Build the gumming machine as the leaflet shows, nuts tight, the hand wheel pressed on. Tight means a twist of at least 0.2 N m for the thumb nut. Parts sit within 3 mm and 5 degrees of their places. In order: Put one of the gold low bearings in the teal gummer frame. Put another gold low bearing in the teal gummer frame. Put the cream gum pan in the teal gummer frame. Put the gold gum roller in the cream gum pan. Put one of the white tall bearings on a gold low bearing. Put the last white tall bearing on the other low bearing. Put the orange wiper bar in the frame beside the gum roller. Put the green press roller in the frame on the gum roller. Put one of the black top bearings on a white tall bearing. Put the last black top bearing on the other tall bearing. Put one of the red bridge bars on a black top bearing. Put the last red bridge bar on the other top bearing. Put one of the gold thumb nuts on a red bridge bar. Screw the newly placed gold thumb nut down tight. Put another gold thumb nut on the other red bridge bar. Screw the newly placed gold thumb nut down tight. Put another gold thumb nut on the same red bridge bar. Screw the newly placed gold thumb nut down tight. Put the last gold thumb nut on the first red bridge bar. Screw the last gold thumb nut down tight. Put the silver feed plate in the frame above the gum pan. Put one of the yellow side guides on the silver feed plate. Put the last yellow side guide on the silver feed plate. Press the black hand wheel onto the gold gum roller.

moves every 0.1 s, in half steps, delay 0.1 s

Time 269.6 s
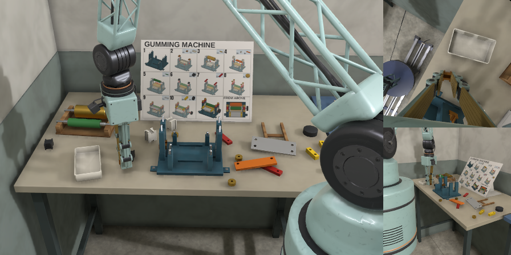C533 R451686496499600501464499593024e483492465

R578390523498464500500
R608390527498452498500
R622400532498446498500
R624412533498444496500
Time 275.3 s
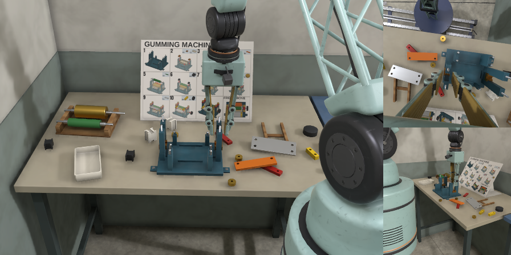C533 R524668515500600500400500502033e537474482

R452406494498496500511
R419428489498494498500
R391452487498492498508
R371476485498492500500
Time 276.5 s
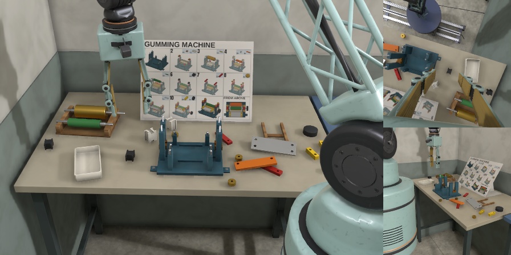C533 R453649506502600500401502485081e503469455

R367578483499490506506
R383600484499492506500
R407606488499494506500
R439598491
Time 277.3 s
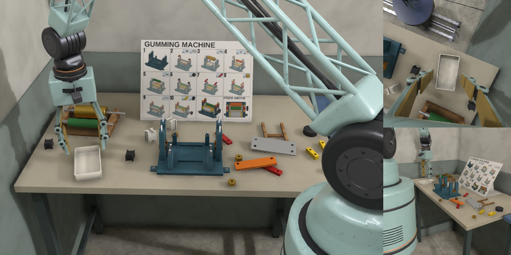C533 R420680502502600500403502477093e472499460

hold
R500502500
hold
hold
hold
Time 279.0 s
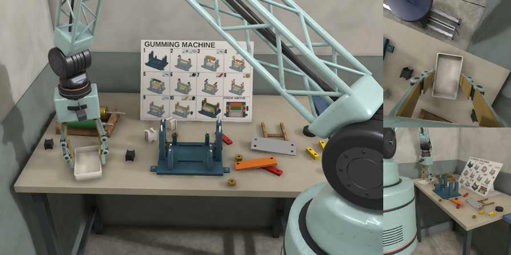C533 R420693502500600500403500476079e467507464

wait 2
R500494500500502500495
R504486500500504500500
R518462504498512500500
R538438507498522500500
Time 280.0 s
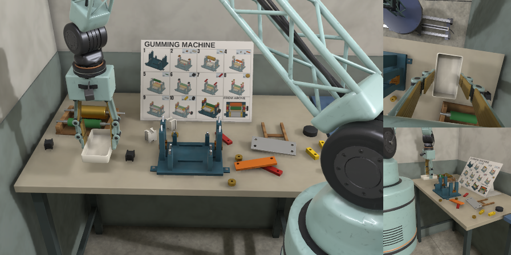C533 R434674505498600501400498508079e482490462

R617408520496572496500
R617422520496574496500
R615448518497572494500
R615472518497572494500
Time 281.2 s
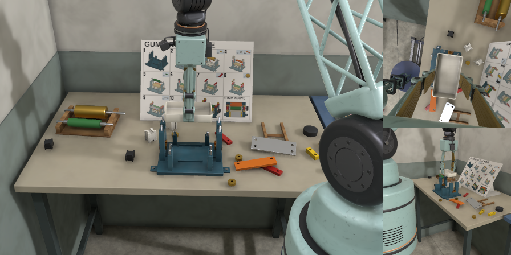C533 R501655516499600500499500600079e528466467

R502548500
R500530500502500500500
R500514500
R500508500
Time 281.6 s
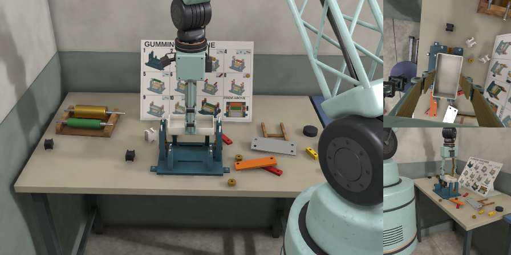C533 R502666516501600500502500600079e524473474

R502504500
R500502500
hold
R500500500
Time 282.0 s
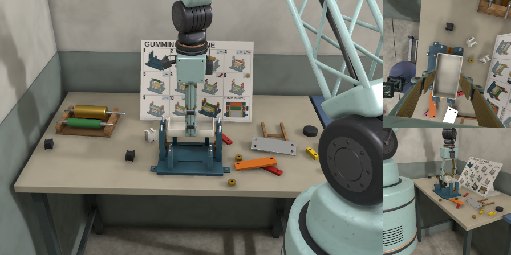C533 R502667516500600500502500600079e523474475

hold
hold
hold
R500504500
R500510498
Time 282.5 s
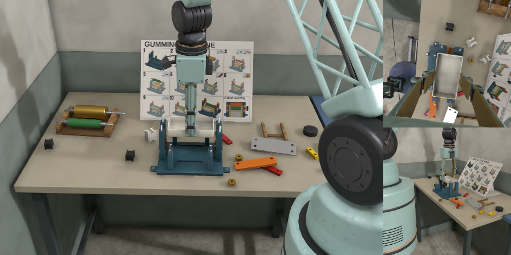C533 R502667516500600500502500600079e523474475

R500526500
R500542502
R500558502
R500564500
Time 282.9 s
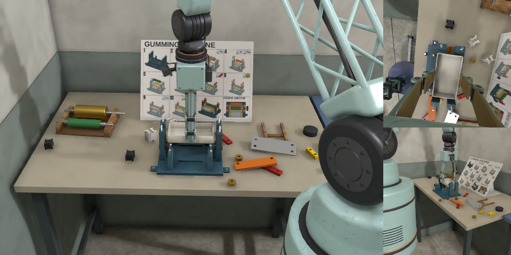C533 R502674516501600500502500600079e521478479

R500560500
R500548500
R502530500
R502514500
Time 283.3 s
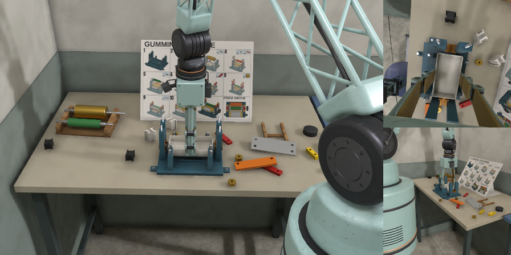C533 R502687516500600500502500600079e517488487

R500506500
R500504500
R500504500
R500504500
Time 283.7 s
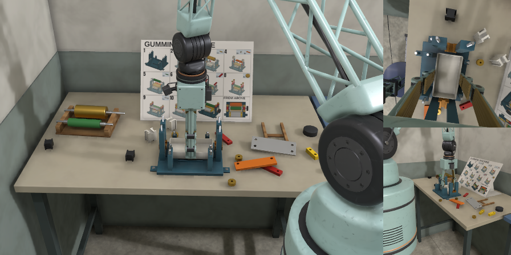C533 R502688516500600500502500600079e516490489

hold
R500504502
hold
R500506502
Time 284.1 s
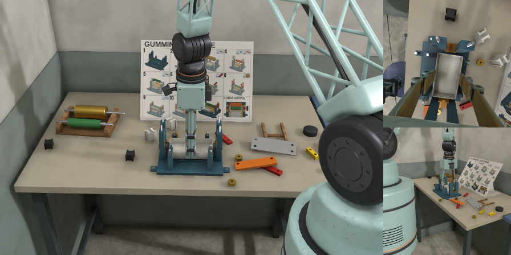C533 R502688516500600500502500600079e516490489

R500508502
R500510500
hold
hold
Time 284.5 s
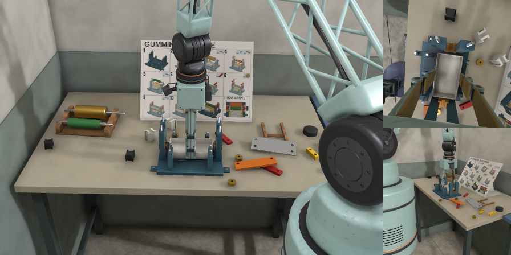C533 R502689516501600501502499600079e516490489

R498506500
R498504500
R502502498
hold
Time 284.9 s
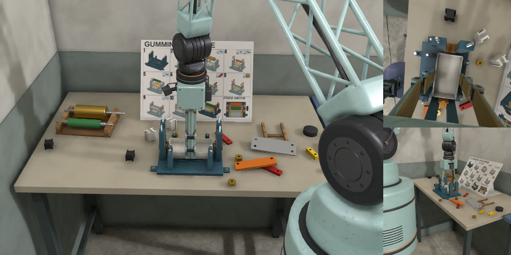C533 R502689516500600501502499600079e516490489

R502502500
R500502502
R498502502
hold
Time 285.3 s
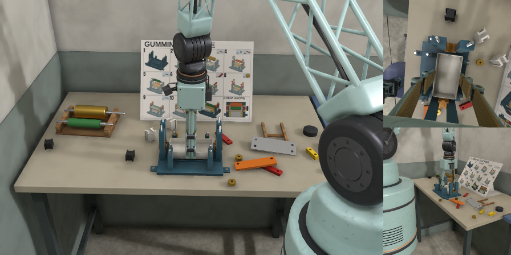C533 R502689516500600501502499600079e516490489

R496502500
R496502498
R498502496
R500504496
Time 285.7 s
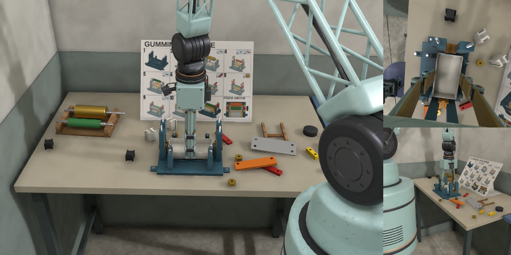C533 R501689516500600501502499600079e516490488

R502504498
R502502498
R504500502
R502500502
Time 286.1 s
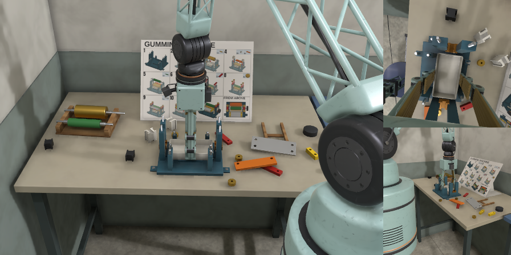C533 R502689515500600500502500600079e516490489

R500504502
hold
R500502502
hold
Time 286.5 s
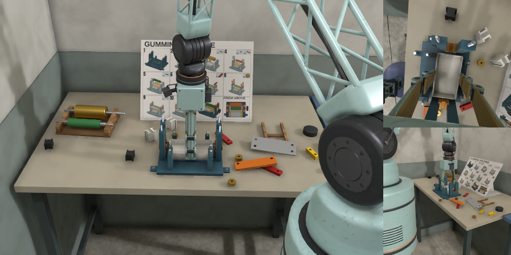C533 R502690516500600500502500600079e516491489

hold
R498502500
R498504500502500500511
R500504500
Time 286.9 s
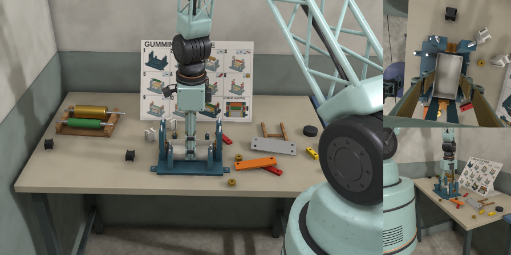C533 R502690516500600500502500600079e516491489

hold
hold
hold
R500494500
R500484500
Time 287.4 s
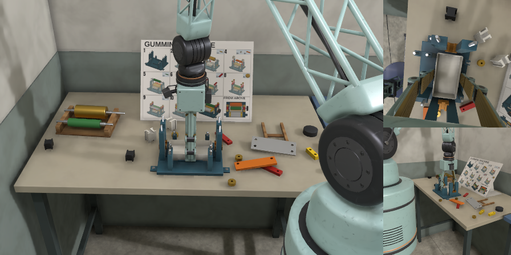C533 R502690516500600501501499600090e515491490

R500462500
R500438500
R494414503
R483400509498500500497
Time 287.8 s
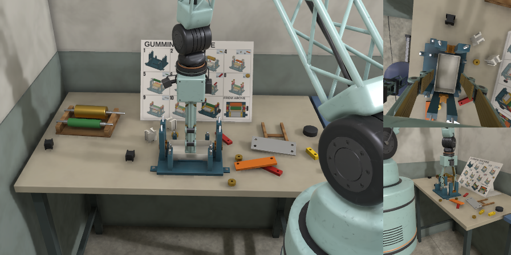C533 R502680516500600501502499600090e518485485

R460396525498502498500
R434400543498502498493
R409420557498502500500
R394444565498504500496
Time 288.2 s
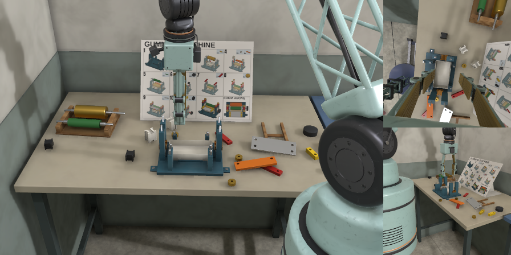C533 R491657523500600501503499600083e521471471

R388470571
R385490573500502502496
R385502573502504502500
R386504571504504502497
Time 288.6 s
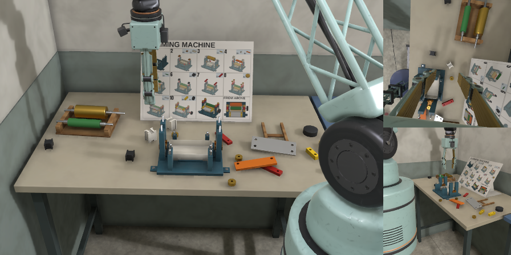C533 R467651538502600499505501600075e512477473

R384504570504502504500
R385504573504502504496
R385504573504504504500
R384506570504504504496
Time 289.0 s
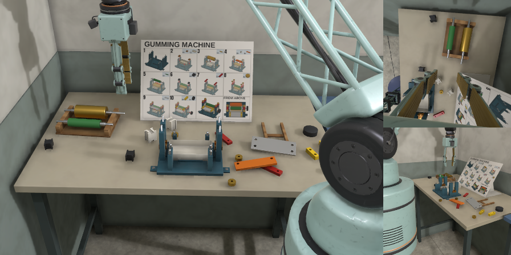C533 R442651554502600498508501600068e499492479

R386518571
R388536569506502504500
R403560560506504504500
R422580550
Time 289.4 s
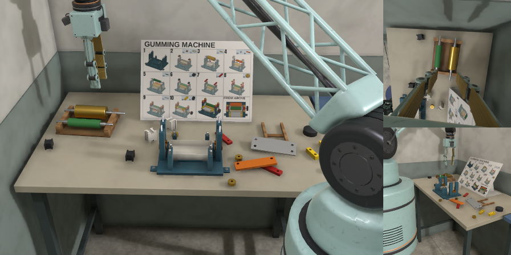C533 R418655568503600498510501599064e485514487

R449586532
R473578516503500506497
R489552507
R496530504
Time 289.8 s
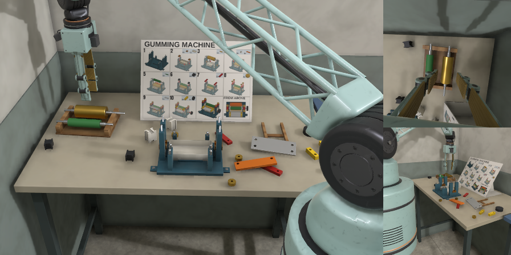C533 R409671574502600498511501599064e477536494

hold
R500502500
hold
hold
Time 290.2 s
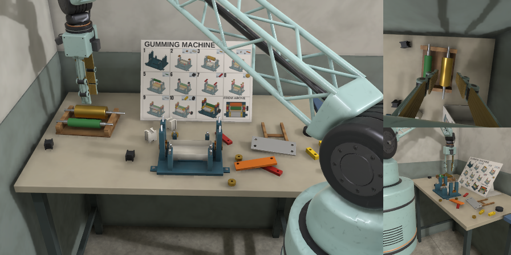C533 R408674574500600500511500599061e477537494

hold
R500504500
R500508500
R498520498
R498532498
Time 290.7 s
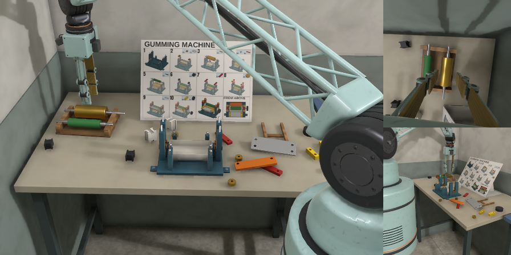C533 R408675574500600500511500599061e477537494

R498546498502498500500
R500550498
R500546498
R500538500
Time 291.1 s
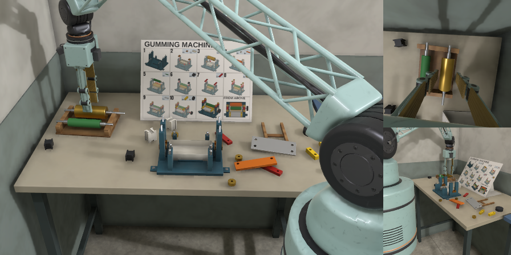C533 R408684574500600500510500599061e475542495

R500522500
R500510498500498500476
R500504498
hold
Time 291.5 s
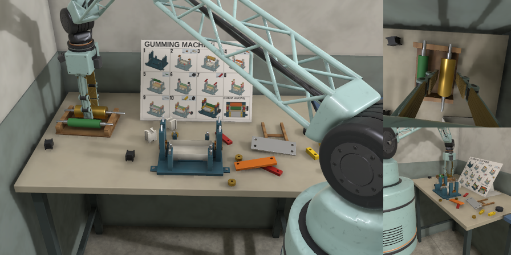C533 R408689574500600500510500600061e474546496

hold
hold
hold
R500498502
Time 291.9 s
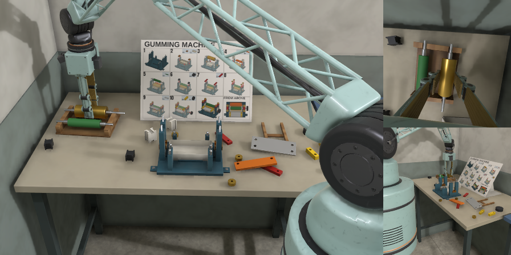C533 R408690573500600500509500600046e474546496

R500494502
R500484500
R506458497
R515430491
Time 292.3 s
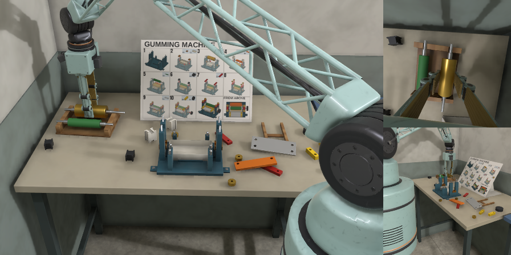C533 R408688573500600500509500600046e475545496

R536406479
R555400465
R570404456498498500500
R580412451
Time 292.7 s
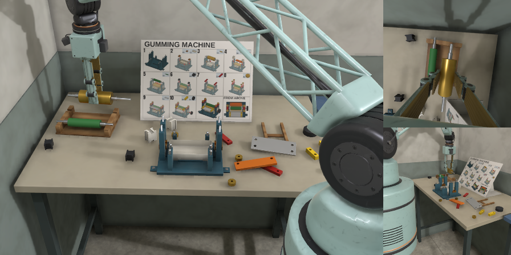C533 R417669568499600502509498600046e481525491

R589420445494498496500
R600432438494498496500
R608448433496496496500
R612468431
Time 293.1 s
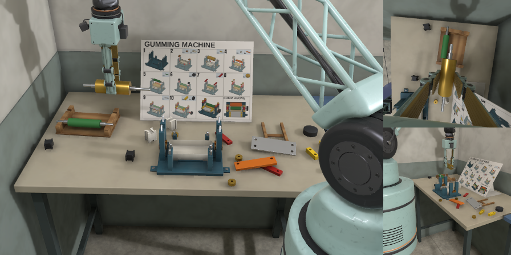C533 R438654555498600503507498600046e494498482

R614484429495498494500
R612496431
R612498431494496496500
R612496431
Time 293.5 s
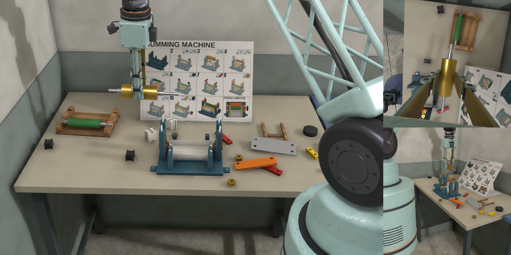C533 R463651540498600503506498600046e508480474

R612496429494498496500
R612496429495498494500
R608500433
R595508442496498496500
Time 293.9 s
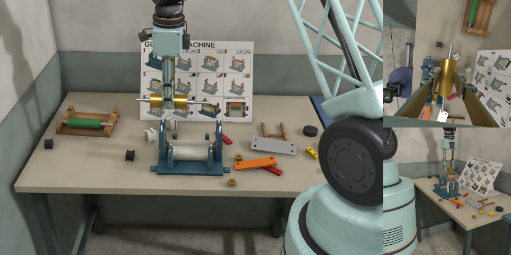C533 R487651525498600502504498600046e521469468

R574520456
R545538472494498496500
R521550486
R506544497
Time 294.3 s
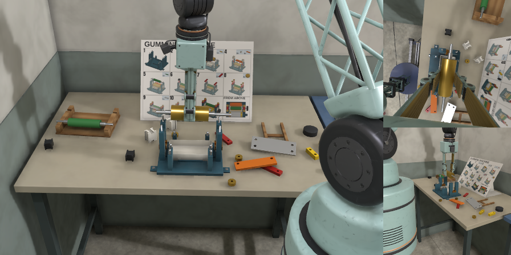C533 R501658516499600501502499600046e527466468

R502528500
R500512500
R500504500
R500498500
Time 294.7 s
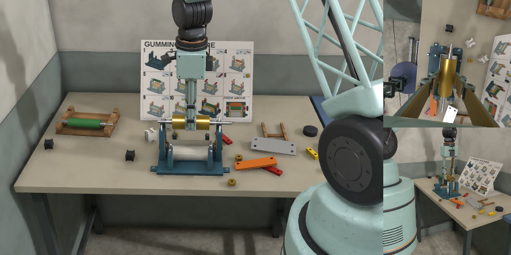C533 R502664516500600500502500600046e525471473

R500498500
hold
hold
hold
R502500500
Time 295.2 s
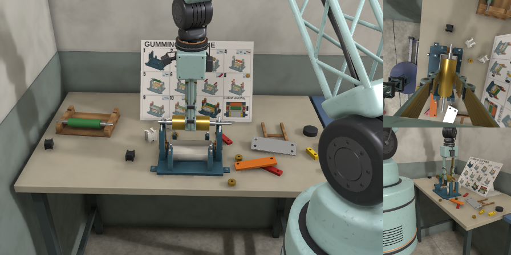C533 R502664516500600500502500600046e524472473

R502506500
R500520500
R498534500
R498548500
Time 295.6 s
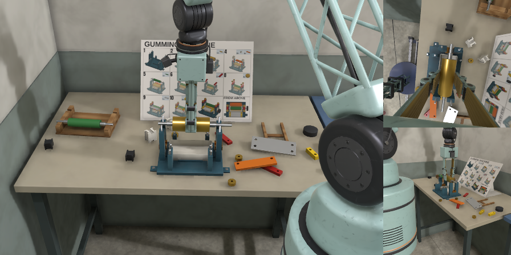C533 R502667516500600500502500600046e524473475

R500554500500500498500
R500550498
R500538498
R500520500
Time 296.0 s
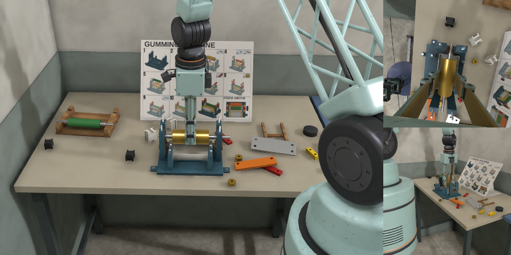C533 R502679516501600500502500600046e519482483

R502508500
R502504500
R500504500
R498504500
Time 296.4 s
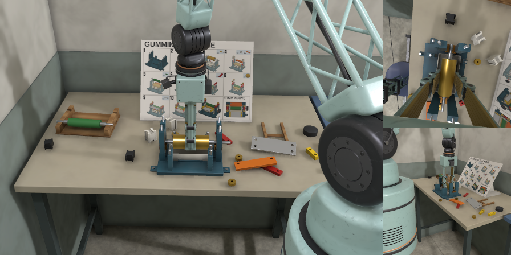C533 R502683516501600500502500600046e518485485

R500502500
R500500500
hold
hold
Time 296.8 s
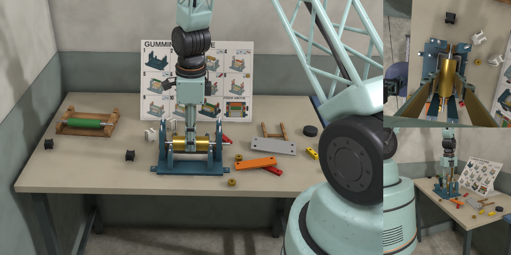C533 R502684516500600500502500600046e517486486

hold
R498500498
hold
R500502500500500500510
R500502500500500500509
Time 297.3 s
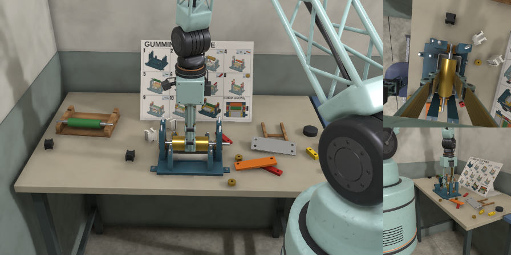C533 R501684515500600500502500600046e517486486

hold
hold
hold
R500496500
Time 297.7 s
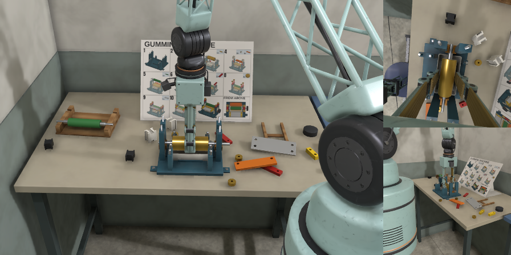C533 R501684515500600500502500600055e517486486

R500486500
R500464500
R498440502500498500497
R485418511500490500497
